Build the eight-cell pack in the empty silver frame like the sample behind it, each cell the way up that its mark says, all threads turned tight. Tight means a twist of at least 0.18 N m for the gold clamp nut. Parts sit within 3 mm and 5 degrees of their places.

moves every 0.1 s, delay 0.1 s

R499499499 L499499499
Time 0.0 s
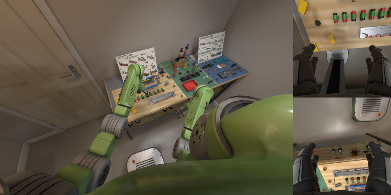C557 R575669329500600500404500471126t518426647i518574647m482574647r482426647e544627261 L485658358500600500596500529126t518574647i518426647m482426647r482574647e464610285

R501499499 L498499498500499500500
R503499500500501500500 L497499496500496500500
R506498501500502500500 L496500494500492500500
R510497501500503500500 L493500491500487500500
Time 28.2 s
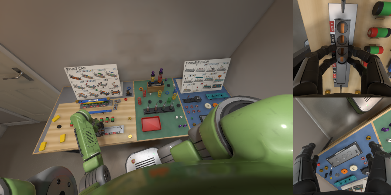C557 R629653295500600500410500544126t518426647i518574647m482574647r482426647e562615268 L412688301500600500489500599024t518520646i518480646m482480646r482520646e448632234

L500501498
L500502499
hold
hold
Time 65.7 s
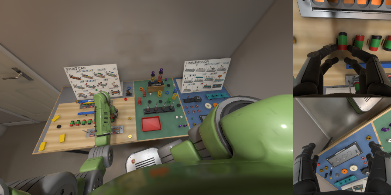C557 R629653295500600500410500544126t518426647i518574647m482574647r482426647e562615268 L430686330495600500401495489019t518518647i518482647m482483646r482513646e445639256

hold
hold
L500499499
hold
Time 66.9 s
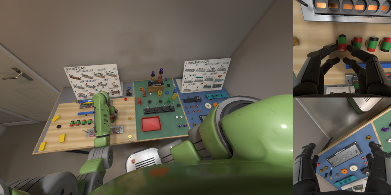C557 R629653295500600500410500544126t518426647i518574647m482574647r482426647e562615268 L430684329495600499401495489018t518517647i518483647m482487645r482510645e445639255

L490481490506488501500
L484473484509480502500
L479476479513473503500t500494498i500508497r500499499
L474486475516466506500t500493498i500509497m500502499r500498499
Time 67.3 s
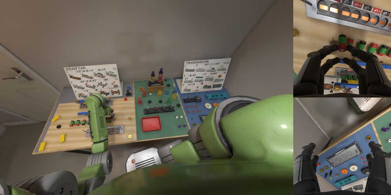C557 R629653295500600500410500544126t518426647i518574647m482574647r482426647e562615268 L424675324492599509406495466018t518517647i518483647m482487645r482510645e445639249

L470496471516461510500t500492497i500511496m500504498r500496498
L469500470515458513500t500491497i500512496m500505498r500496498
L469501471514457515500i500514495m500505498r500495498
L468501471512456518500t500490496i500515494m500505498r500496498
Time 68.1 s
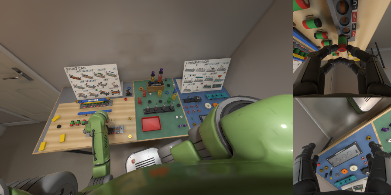C557 R629653295500600500410500544126t518426647i518574647m482574647r482426647e562615268 L398673301436577502497501400017t518517646i518483647m482492643r482505643e450644226

L492506494500490505500
L497503497500496502500t500493498i500510497m500499501r500501501
Lt500495499i500507498m500496502r500504502
hold
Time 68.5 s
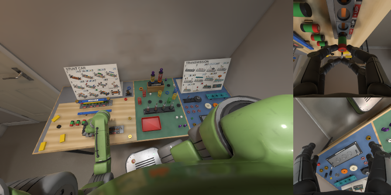C557 R629653295500600500410500544126t518426647i518574647m482574647r482426647e562615268 L395675299431572494510501401017t518517647i518483647m482491643r482506643e450645228

L500500499
L501501499499500501500
L502502499499500502500
L501503500499500502500
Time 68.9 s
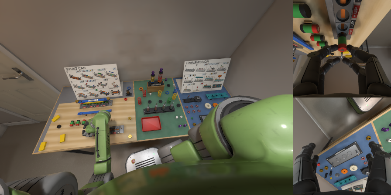C557 R629653295500600500410500544126t518426647i518574647m482574647r482426647e562615268 L395675299430572493510500400018t518517647i518483647m482488645r482509644e450645228

L500503500
L500503499
L501502499
L501502499
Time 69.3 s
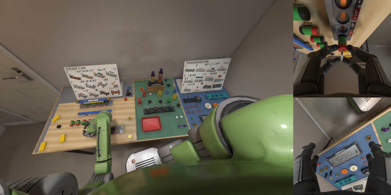C557 R629653295500600500410500544126t518426647i518574647m482574647r482426647e562615268 L395677299429570493510500400018t518517647i518483647m482488645r482509644e450645228

L500502499
L499503499500500498500
L497502499501500496500
L496501499501500496500
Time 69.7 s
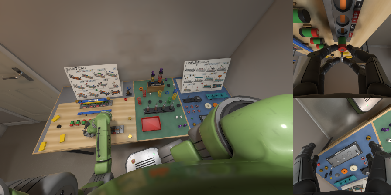C557 R629653295500600500410500544126t518426647i518574647m482574647r482426647e562615268 L395678299431572493510499400018t518517647i518483647m482488645r482509644e450645228

hold
L499499499500500499500
hold
L500500499
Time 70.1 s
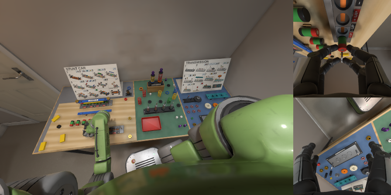C557 R629653295500600500410500544126t518426647i518574647m482574647r482426647e562615268 L395678299433574493510500400018t518517647i518483647m482488645r482509644e450645228

hold
hold
L500501499
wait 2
Lt500496498i500505498
Lt500499500i500502500
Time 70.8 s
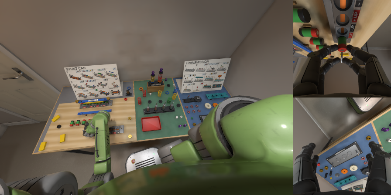C557 R629653295500600500410500544126t518426647i518574647m482574647r482426647e562615268 L395678299433574493510500401018t518517647i518483647m482488645r482509644e450645228

Lt500501500i500499500
Lt500502500i500499500m500498500r500502500
Lt500502500i500498500m500497500r500503500
Lt500503500i500498500m500496500r500504500
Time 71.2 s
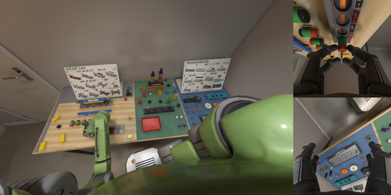C557 R629653295500600500410500544126t518426647i518574647m482574647r482426647e562615268 L395678299433574493510500401021t518519647i518482647m482487645r482509644e450645228

Lt500505500i500495500m500494501r500508501
Lt500503499m500494501r500509501
Li500498499m500494501r500509501
Lm500496501r500506501
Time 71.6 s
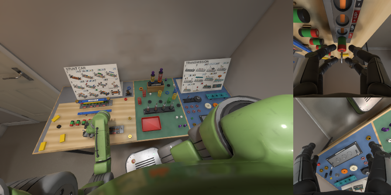C557 R629653295500600500410500544126t518426647i518574647m482574647r482426647e562615268 L395678299433574493510500401029t518523647i518477647m482481646r482517645e450645228

hold
Lr500502501
hold
Lm500499500
L500498499
L500493500500501499500
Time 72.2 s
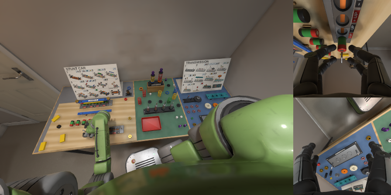C557 R629653295500600500410500544126t518426647i518574647m482574647r482426647e562615268 L395678299433574493510500401029t518523646i518478646m482478646r482522646e450645228

L501488501500503498500
L504485505500509496500
L507485510500516492500
L511490517498525488500
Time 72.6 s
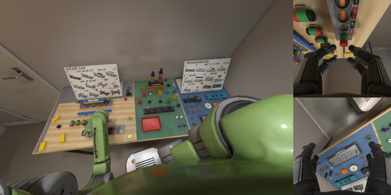C557 R629653295500600500410500544126t518426647i518574647m482574647r482426647e562615268 L397673301437577500500499400029t518523646i518478646m482478646r482522647e450644228

L515496522496533485500
L518499526493537483500
L518499528491540483500
L518499529489540485500
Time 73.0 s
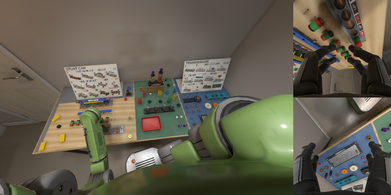C557 R629653295500600500410500544126t518426647i518574647m482574647r482426647e562615268 L404672312461590518451497413029t518523646i518478646m482478646r482522647e450644231

L518502529487539487500
L517508528485538490500
L516515526485536492500
L515521522487531495500
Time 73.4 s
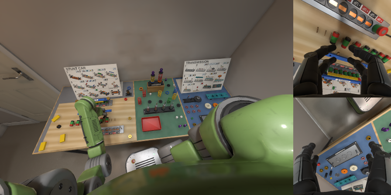C557 R629653295500600500410500544126t518426647i518574647m482574647r482426647e562615268 L413674324488599512411495455029t518523646i518478646m482478646r482522647e444641246

L512524517489525497500
L508519511493517499500
L505512506496510499500
hold
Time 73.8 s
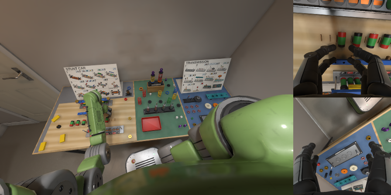C557 R629653295500600500410500544126t518426647i518574647m482574647r482426647e562615268 L418684331495600500401495488029t518523646i518478646m482478646r482522647e442638258

L500501499
hold
hold
hold
hold
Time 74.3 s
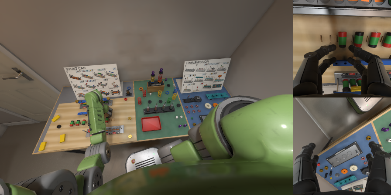C557 R629653295500600500410500544126t518426647i518574647m482574647r482426647e562615268 L418685331495600499401495490029t518523646i518478646m482478646r482522647e442637259

L499499499
L499498499
hold
hold
hold
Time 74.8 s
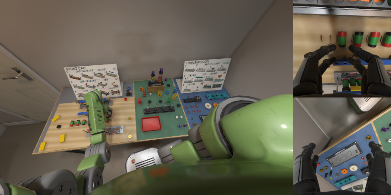C557 R629653295500600500410500544126t518426647i518574647m482574647r482426647e562615268 L418684331495600499401495490029t518523646i518478646m482478646r482522647e441637259

L500504499
L500508499
L499511499
L499513500
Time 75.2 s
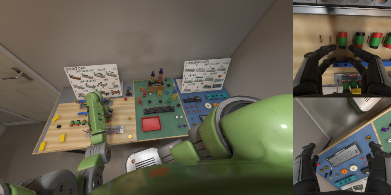C557 R629653295500600500410500544126t518426647i518574647m482574647r482426647e562615268 L418687331495600499401495490029t518523646i518478646m482478646r482522647e442638259

L499511499
L500506499
L500502499
hold
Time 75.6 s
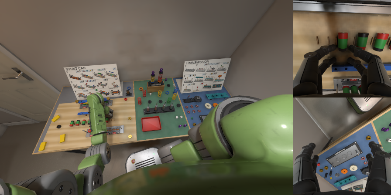C557 R629653295500600500410500544126t518426647i518574647m482574647r482426647e562615268 L418691331495600499401495490029t518523646i518478646m482478646r482522647e442639258

hold
Lt500498500i500502500m500502500r500497500
Lt500496500i500504500m500504500r500495500
Li500504500m500504500
Lt500496500i500504500m500504500r500495500
Lt500496500i500504500m500504500r500495500
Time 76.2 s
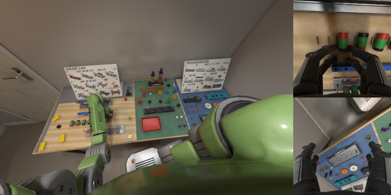C557 R629653295500600500410500544126t518426647i518574647m482574647r482426647e562615268 L418691331495600499401495490022t518519646i518481646m482481646r482518647e442639258

Lt500499500i500504500m500504500
Li500501500m500501500r500499500
hold
hold
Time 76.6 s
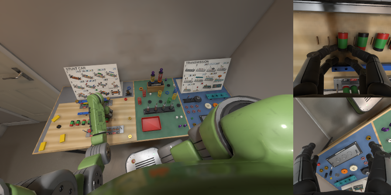C557 R629653295500600500410500544126t518426647i518574647m482574647r482426647e562615268 L418691331495600499401495490020t518519646i518482647m482484646r482515647e442639258

Lm500499500
Lt500498500i500502500m500501500r500499500
hold
Lm500501500
L500495497i500503499
L500491496
L500489495
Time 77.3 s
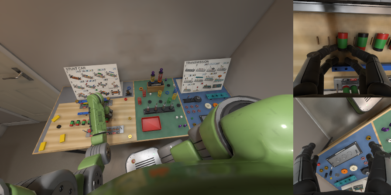C557 R629653295500600500410500544126t518426647i518574647m482574647r482426647e562615268 L418690331495600499401495490020t518518647i518482647m482484646r482514647e442639258

L500489494i500502499
L500491492
L500492492
hold
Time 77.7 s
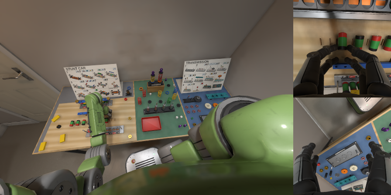C557 R629653295500600500410500544126t518426647i518574647m482574647r482426647e562615268 L419686329495600499401495490020t518518647i518482647m482484646r482514647e442638256

L500498498
hold
hold
Lt500497499i500504499m500502499r500498499
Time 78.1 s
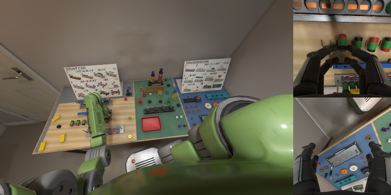C557 R629653295500600500410500544126t518426647i518574647m482574647r482426647e562615268 L419685328495600499401495490019t518518647i518483647m482484646r482514647e442638256

Lt500496498i500505498m500504498r500496498
Lt500495498i500507498m500505498r500495498
hold
L499498498
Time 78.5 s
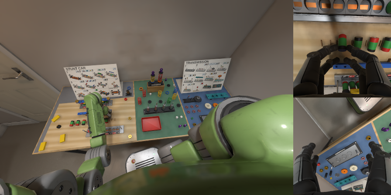C557 R629653295500600500410500544126t518426647i518574647m482574647r482426647e562615268 L419685328495600499401495490017t518517646i518483646m482487645r482511645e442638256

L498491496502497501500
L497484493505491501500
L494477487510483501500
L491473482514476503500t500495499i500507498m500501500r500499500
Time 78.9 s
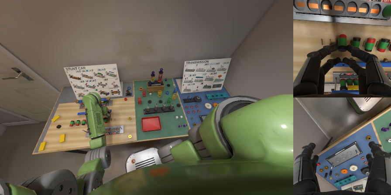C557 R629653295500600500410500544126t518426647i518574647m482574647r482426647e562615268 L418681326494600502402495483017t518517646i518483646m482489644r482509645e443639253

L490481477516468507500t500494498i500508497m500502499r500497499
L488492474518463510500t500493498i500510497m500504499r500496499
L488498473518460513500t500492497i500511496m500504498r500496498
L488500473517459516500i500512496m500505499r500496498
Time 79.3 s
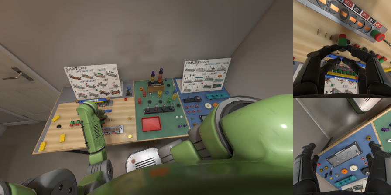C557 R629653295500600500410500544126t518426647i518574647m482574647r482426647e562615268 L413673318479595521420495440017t518517646i518484646m482491644r482507644e448643237

L487502473515458520500t500491497i500514495m500505498r500495498
L487502474512458522500
L488502477507461521500i500513495
L490503482504467518500
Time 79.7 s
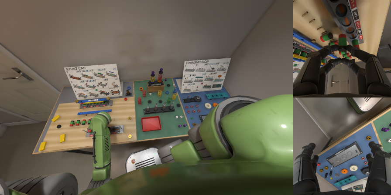C557 R629653295500600500410500544126t518426647i518574647m482574647r482426647e562615268 L406673306440579516472498404016t518516646i518484646m482493643r482506643e450644223

L493505488502477513500
L496507492500486508500
L498505496500493504500t500492497i500511496m500502499r500498499
L499502498t500495498i500507498m500498501r500502501
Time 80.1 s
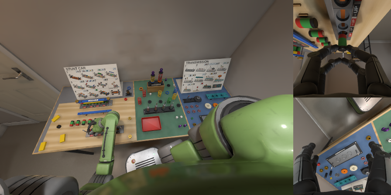C557 R629653295500600500410500544126t518426647i518574647m482574647r482426647e562615268 L403674300423564493508499400016t518516647i518484646m482493643r482506644e449645227

Lt500496498i500505498m500497501r500503501
hold
hold
L500502499500500500500i500506498
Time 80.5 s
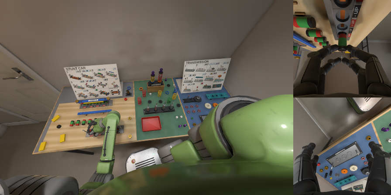C557 R629653295500600500410500544126t518426647i518574647m482574647r482426647e562615268 L403675300423563492510500401017t518517646i518483646m482491644r482508644e449645228

L500503499500501501500
L500504499
L500504499500500501500
hold
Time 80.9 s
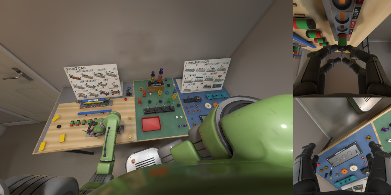C557 R629653295500600500410500544126t518426647i518574647m482574647r482426647e562615268 L403676299422562493509500400017t518517646i518483646m482490644r482508644e449645227

L500501500
L500502499
L500503499500500499500
L498503499501500497500
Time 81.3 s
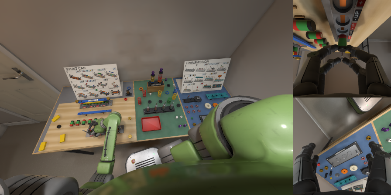C557 R629653295500600500410500544126t518426647i518574647m482574647r482426647e562615268 L403677300422562492510500400017t518517646i518483646m482490644r482508644e449645228

L495502499501500495500t500495499i500508498m500501500r500499500
Lt500494498i500509497m500502499r500498499
Lt500493498i500510497m500504499r500496498
L498502499500500499500t500492497i500511496m500504498r500495498
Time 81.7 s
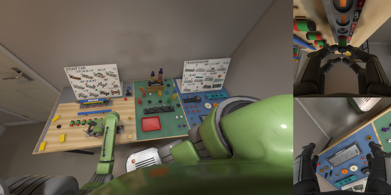C557 R629653295500600500410500544126t518426647i518574647m482574647r482426647e561615268 L402677300425565493510500400017t518517646i518484646m482491644r482508644e449645227

Lt500491497i500513496m500505498r500495498
Li500513495
L498501499
L498500499
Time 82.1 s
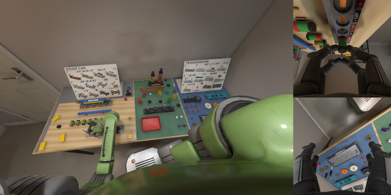C557 R629653295500600500410500544126t518426647i518574647m482574647r482426647e561615268 L402677300425566493509500400016t518516646i518484646m482493643r482506643e449645227

L498499499
L498496499
L498494499t500492497i500511496m500502499r500498499
L499494499t500495499i500506499m500498501r500502501
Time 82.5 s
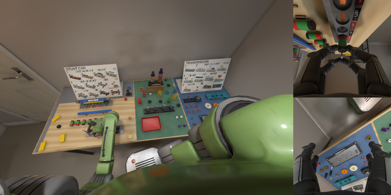C557 R629653295500600500410500544126t518426647i518574647m482574647r482426647e562615268 L402676299425566493510500400016t518516646i518484646m482493643r482506643e449645227

L500496499t500496499i500505499m500497501r500503501
L500497500
hold
Li500507498
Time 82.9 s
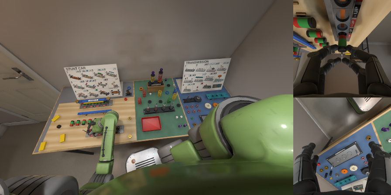C557 R629653295500600500410500544126t518426647i518574647m482574647r482426647e562615268 L402675300425566493510500400017t518517647i518483647m482490644r482508644e449645228

L499500499
hold
L500500499
L501500499500500499500
L501500499
L501500499500500499500
